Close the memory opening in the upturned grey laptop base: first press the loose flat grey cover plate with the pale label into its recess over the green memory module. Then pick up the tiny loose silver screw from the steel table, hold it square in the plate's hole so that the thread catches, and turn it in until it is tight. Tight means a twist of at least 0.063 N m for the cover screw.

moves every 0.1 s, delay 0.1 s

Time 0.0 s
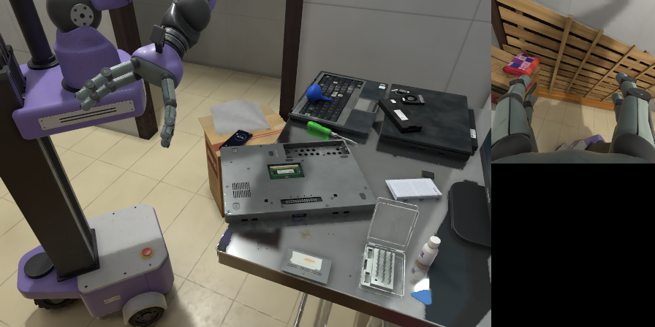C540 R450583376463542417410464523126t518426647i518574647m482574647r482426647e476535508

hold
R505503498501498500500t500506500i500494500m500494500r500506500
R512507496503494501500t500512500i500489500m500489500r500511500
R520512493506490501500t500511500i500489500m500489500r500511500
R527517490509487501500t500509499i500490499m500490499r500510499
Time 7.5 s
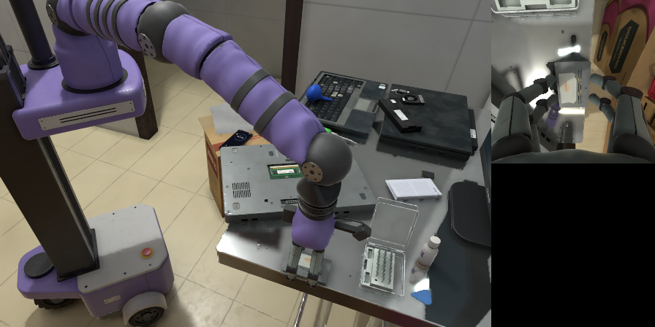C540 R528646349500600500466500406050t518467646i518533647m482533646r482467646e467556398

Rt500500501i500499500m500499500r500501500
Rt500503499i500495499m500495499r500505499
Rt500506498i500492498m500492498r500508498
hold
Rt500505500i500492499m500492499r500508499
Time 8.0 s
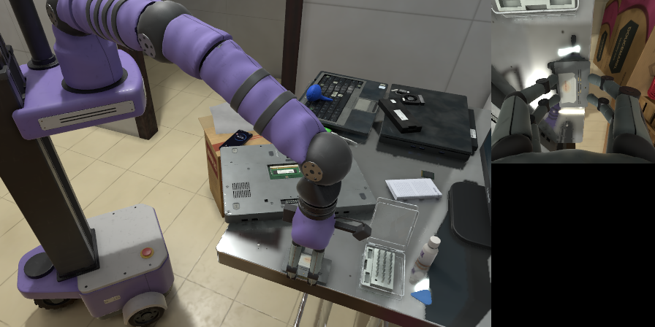C540 R528646349500600500466500406042t518471645i518529646m482529646r482471646e467556398

Rt500504500i500493499m500492499r500508499
Rt500503500i500492499r500509499
hold
R500501501
R500495501
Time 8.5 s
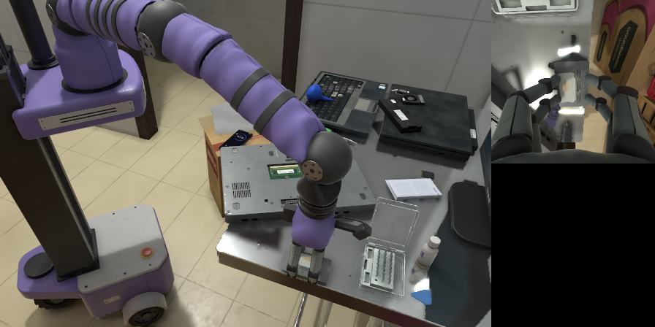C540 R528645349500600500466500406036t518474646i518526646m482526646r482472646e467555398

R500487501
R500476500
R499471503
R497474515500497500500
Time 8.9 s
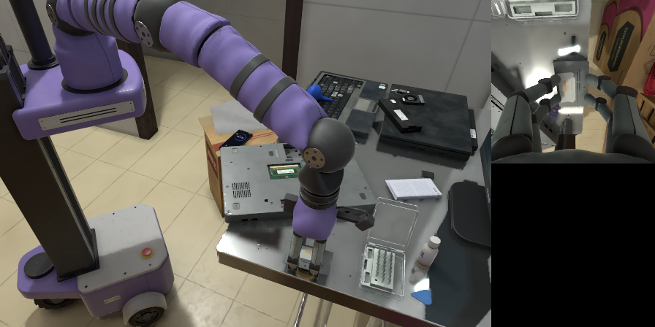C540 R528638349500600500466500406036t518474646i518526646m482526646r482472646e467551399

R494481529500493500500
R491491540500491500500
R490499544500491500500
R490501546500491500500e493467513
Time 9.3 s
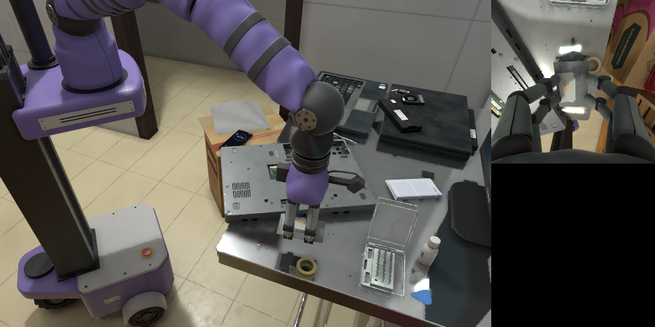C540 R525632363500600500476500403036t518474646i518526646m482526646r482472646e464533403

R490501546501491500500
R490501546501490500500
R491502546500490501500
R490502546500491501500
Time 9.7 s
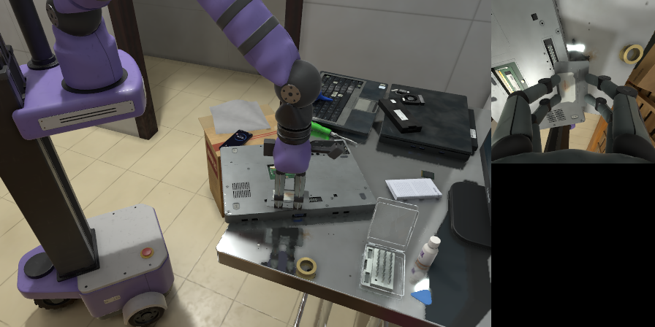C540 R521633383501600500490500400036t518474646i518526646m482526646r482472646e461519410

R490502545501491500500
R490502545501491500500
R491501544500491500500
R492501536500492500500e500489513
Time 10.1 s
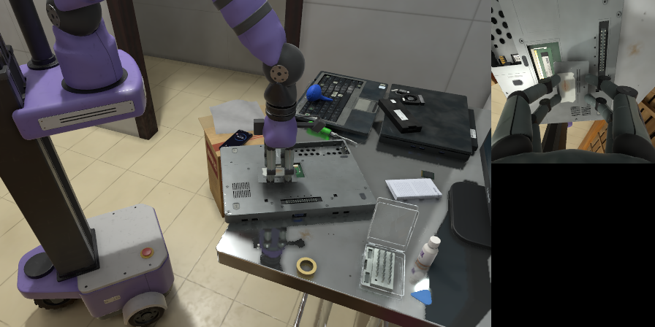C540 R516634403500600500504500400036t518474646i518526646m482526646r482472646e462511418

R494501525500495500500
R497501512
R499500504501499501500
hold
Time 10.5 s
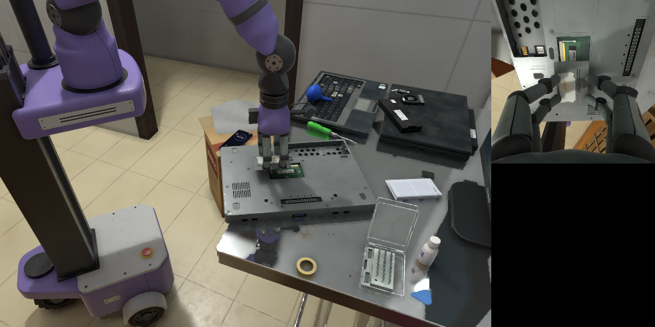C540 R514634412500600500510500401036t518474646i518526646m482526646r482472646e462507423

hold
R504502501
R509504500
R514506500499501500500
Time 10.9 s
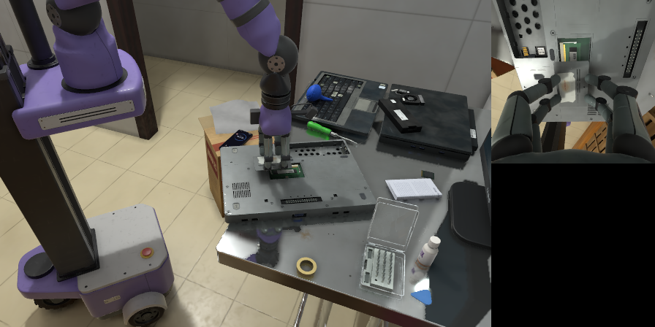C540 R515635412500600501511501401036t518474646i518526646m482526646r482472646e462508423

R517507500
R516508500
R513508499500500499500
R507507500
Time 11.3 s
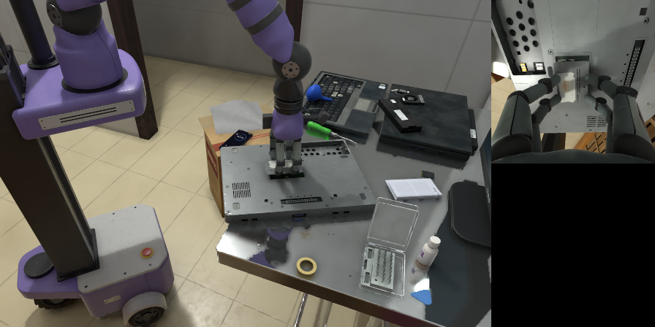C540 R522638412500600500510500401036t518474646i518526646m482526646r482472646e467513423

R502505501
hold
hold
hold
R499500499
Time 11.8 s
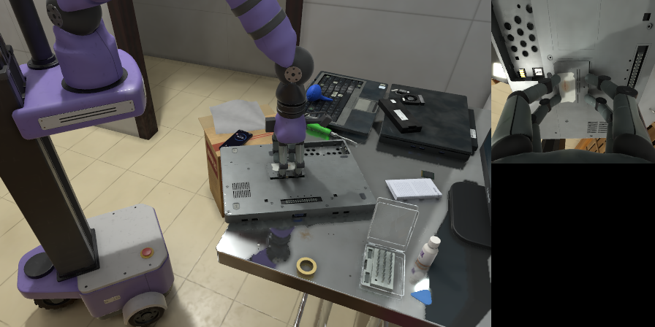C540 R523640413500600500510500401036t518474646i518526646m482526646r482472646e469515423

R499501499
R500502499
R500502500
R500501500
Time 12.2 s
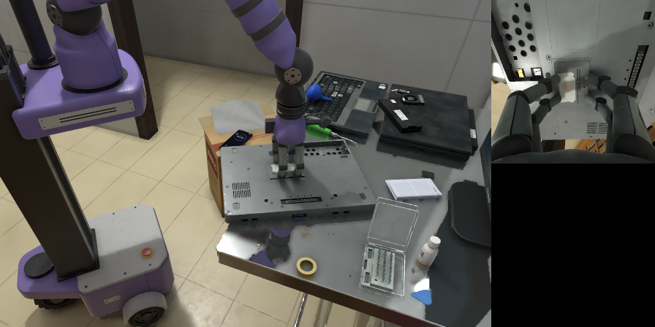C540 R523641412501600500510500401036t518474646i518526646m482526646r482472646e469515423

R500501500
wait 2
R500500500
R500499500t500501500i500496499m500496499r500506499
Rt500497500i500502500m500502500r500500499
R500498500t500494501i500506501m500506501r500496500
R500496500i500507501m500507501r500495500
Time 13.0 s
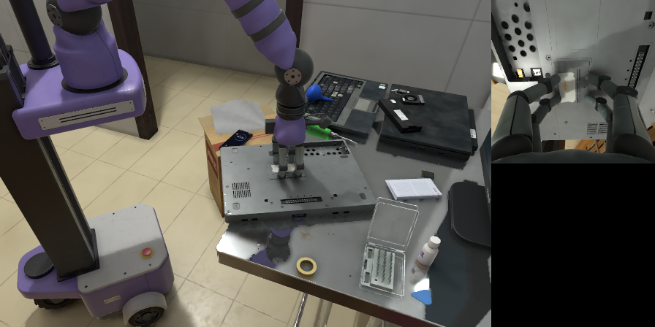C540 R523641412500600500510500401038t518473646i518527646m482527646r482472646e469516423

R499496500t500496501
Ri500502500m500502500
R500499500
Rt500504500i500497500m500497500r500503500
Rt500506500i500495500m500495500r500508500
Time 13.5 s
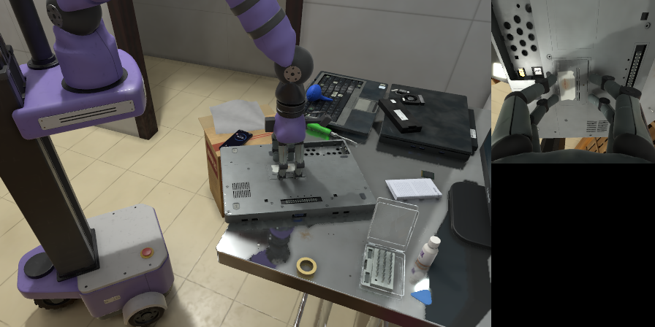C540 R523640412501600500510500401048t518468647i518532647m482532647r482467646e468515423

Ri500495500m500495500r500505500
Rt500506500i500495500m500495500r500505500
Ri500495500m500495500r500504500
Rt500503499i500496499m500496499
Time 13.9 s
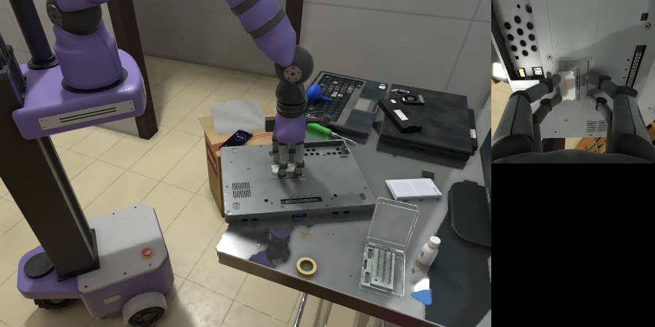C540 R523640412501600500510500401035t518475647i518527647m482527647r482474646e468515423

Rt500507498i500491498m500491498r500509498
Rt500501500i500499500m500499500r500501500
Rt500499501m500500501
R500501500t500497501
R500502500
